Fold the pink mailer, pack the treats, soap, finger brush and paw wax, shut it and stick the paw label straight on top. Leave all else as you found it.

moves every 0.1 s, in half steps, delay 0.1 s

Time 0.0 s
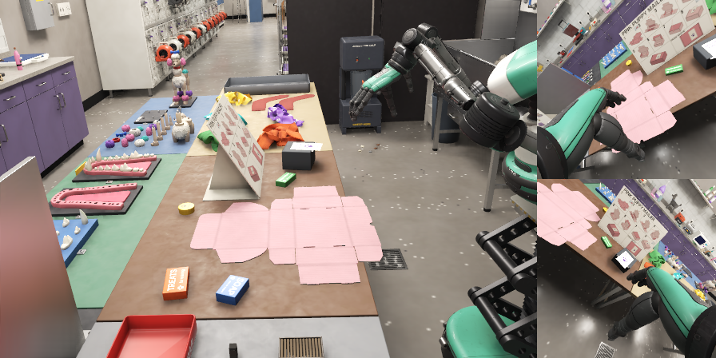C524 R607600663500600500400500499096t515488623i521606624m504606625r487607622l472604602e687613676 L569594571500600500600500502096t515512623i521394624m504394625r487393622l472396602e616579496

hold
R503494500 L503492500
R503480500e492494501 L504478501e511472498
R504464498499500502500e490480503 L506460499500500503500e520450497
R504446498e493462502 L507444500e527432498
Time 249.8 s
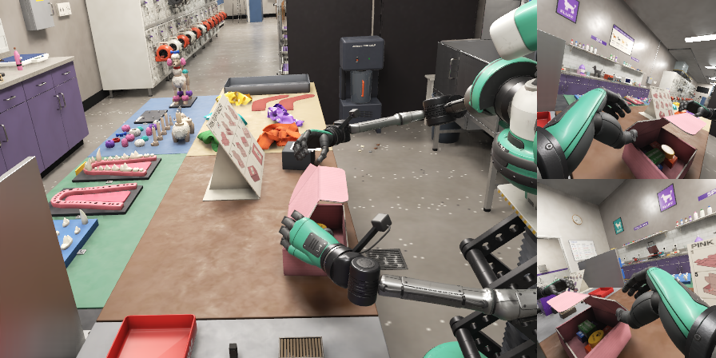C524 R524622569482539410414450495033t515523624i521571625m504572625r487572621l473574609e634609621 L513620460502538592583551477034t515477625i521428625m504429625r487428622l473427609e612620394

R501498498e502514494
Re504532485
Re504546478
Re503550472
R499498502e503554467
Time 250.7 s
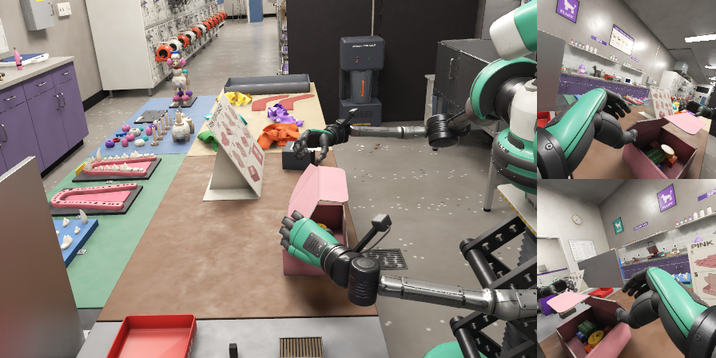C524 R524622568482539409414450495033t515523624i521571625m504572625r487572621l473574609e635625611 L513620460502538592583551477034t515477625i521428625m504429625r487428622l473427609e612620394

R502498501e486554436
Re480548430
Re476544426
Re478532440
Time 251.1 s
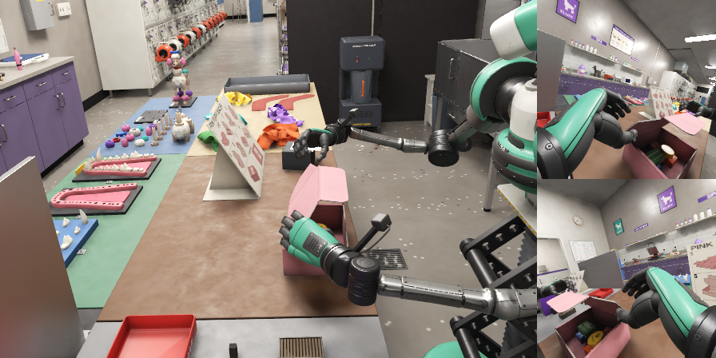C524 R524622569482539409414449495033t515523624i521571625m504572625r487572621l473574609e632636599 L512620460502538592583551477034t515477625i521428625m504429625r487428622l473427609e612620394

R500500500
hold
hold
hold
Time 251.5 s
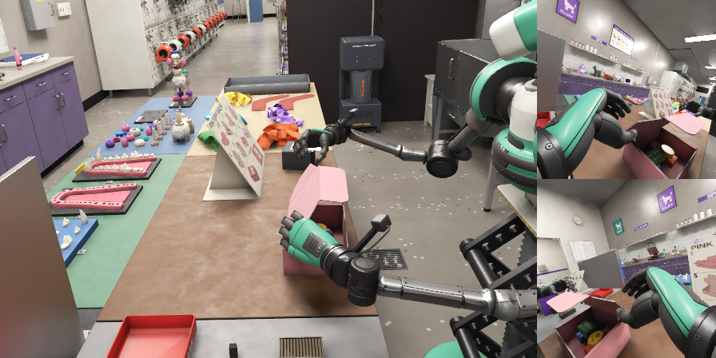C524 R524622568482539409414449495033t515523624i521571625m504572625r487572621l473574609e629640591 L512620460502538592583551477034t515477625i521428625m504429625r487428622l473427609e612620394

hold
Le501510508
Le503528522
Le502544537
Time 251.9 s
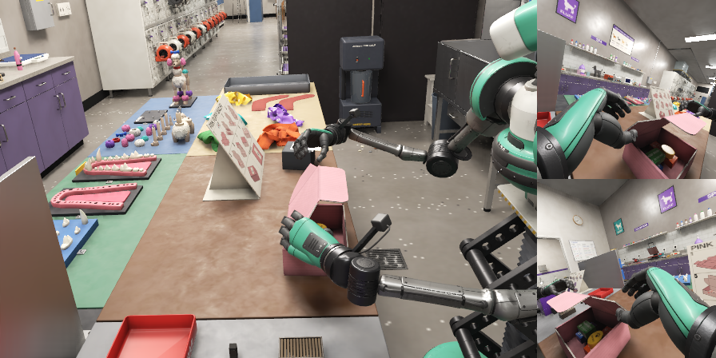C524 R524622568482539409414449495033t515523624i521571625m504572625r487572621l473574609e629640591 L512620460502538592583551477034t515477625i521428625m504429625r487428622l473427609e612620394

R500500500 Le502550547
L499498502e500550553
Le496546558
L502498501499500502500e494544564
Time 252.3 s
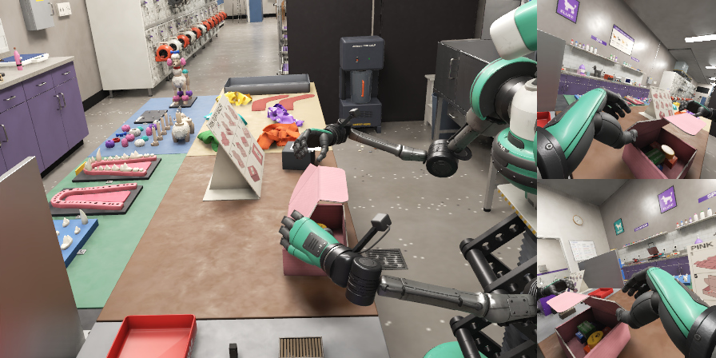C524 R524622568482539409414449495033t515523624i521571625m504572625r487572621l473574609e629639591 L512620460502538592583551477034t515477625i521428625m504429625r487428622l473427609e612630403

L502498501e491540568
Le489532564
hold
L500500500
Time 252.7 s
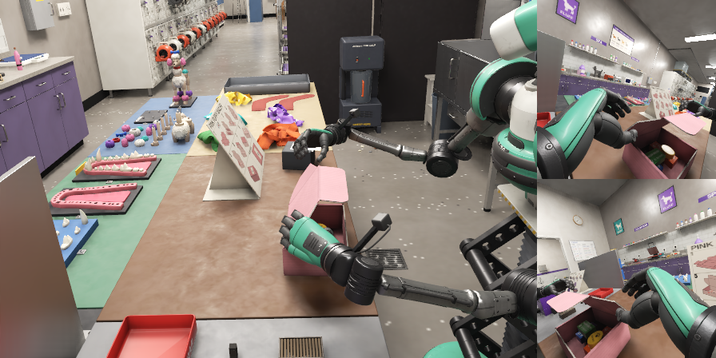C524 R524623568482539409414449495033t515523624i521571625m504572625r487572621l473574609e629639591 L512620460502539592583551477034t515477625i521428625m504429625r487428622l473427609e611638416

hold
hold
hold
R495508474500502497500 L499510527500500497500
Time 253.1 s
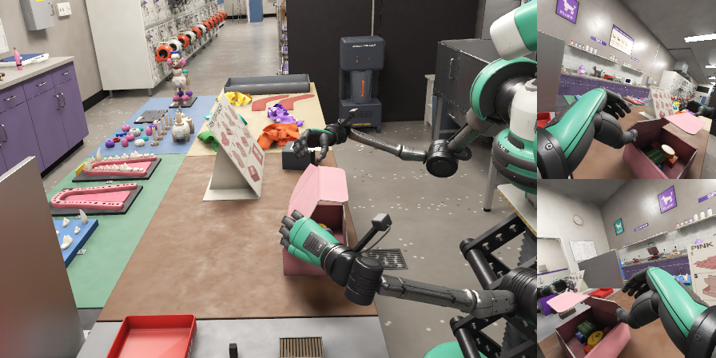C524 R524622568482539409414449495033t515523624i521571625m504572625r487572621l473574609e629639591 L513620460502539592583551477034t515477625i521428625m504429625r487428622l473427609e611638417

R491516446499502494500 L500522553500500493500
R489520429499500492500 L502528570499500492500
R491518436499500492500 L503526562499500492500
R495512456 L503516542
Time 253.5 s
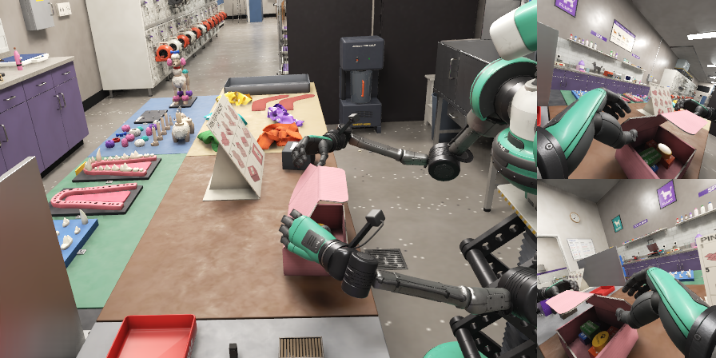C524 R522626558484539409412453496033t515523624i521571625m504572625r487572621l473574609e630641588 L513624470504539592585547477034t515477625i521428625m504429625r487428622l473427609e611640420

hold
hold
hold
hold
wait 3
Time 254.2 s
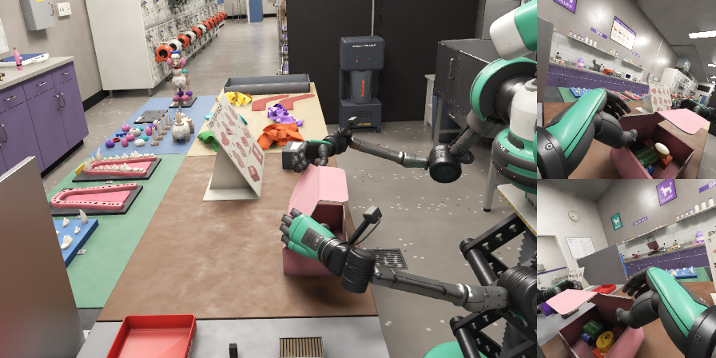C524 R522627555484539409411454496033t515523624i521571625m504572625r487572621l473574609e630642586 L513626474504539592586546477034t515477625i521428625m504429625r487428622l473427609e612641422

R502500501
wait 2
R500498500
Rt500501500i500499500m500498500r500497500l500498500 Lt500496500i500501501m500503500r500503500l500503500
Rt500504500i500496500m500495500r500495500l500496500 Lt500494500i500504501m500505500r500506500l500505500
Rl500496500 Lt500494500i500504500
Ri500496500m500495500r500495500l500495500 Lt500494500i500507500m500505500r500506500l500505500
Rt500503500i500496500m500495500r500495500l500495500 Lt500495500i500507500m500505500r500506500l500505500
